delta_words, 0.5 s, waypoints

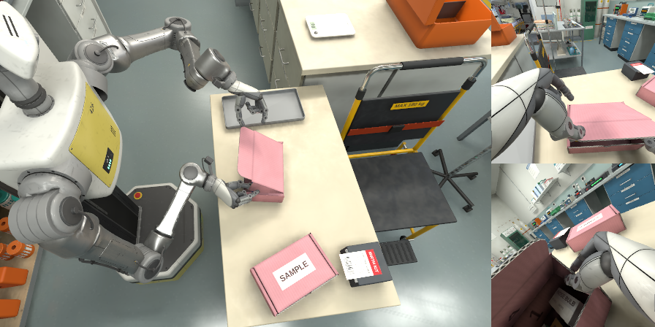R 36 879 374, 89 34 30, 32 -1 -95, 0, tips 17 41 134, 18 56 135, 7 48 67, -11 46 60. L 27 742 576, 12 85 -52, -98 2 -19, 37, tips 13 -14 134, 16 -88 135, 7 -47 80, -11 -44 72. Base. Camera 1728, 0 88 48, 100 0 0

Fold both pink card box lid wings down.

R right 1 down 2 ccw 1 open 1t500499500i500501500m500500500r500500500 L right 19 down 12 near 133 tipaway 23 cw 16 tipleft 2t500500500m500500500r500500500 B500500500
